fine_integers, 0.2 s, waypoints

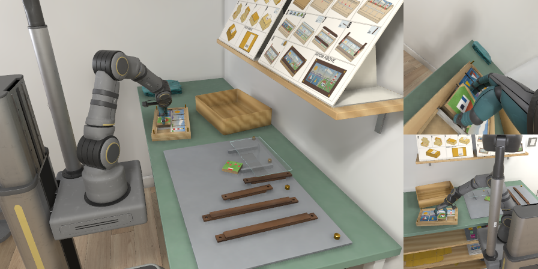R 308 424 51, 2 8 -100, 16 98 8, 53, tips 14 5 104, 18 70 105, 4 71 105. Base. Camera 183 -892 631, 20 87 -45, 97 -24 -3
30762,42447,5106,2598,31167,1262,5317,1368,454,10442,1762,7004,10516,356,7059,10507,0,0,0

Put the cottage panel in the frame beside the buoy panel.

30775,42421,4640,2458,31144,1374,3827,1459,1955,10347,1785,6073,10434,398,6550,10457,-1,5,0
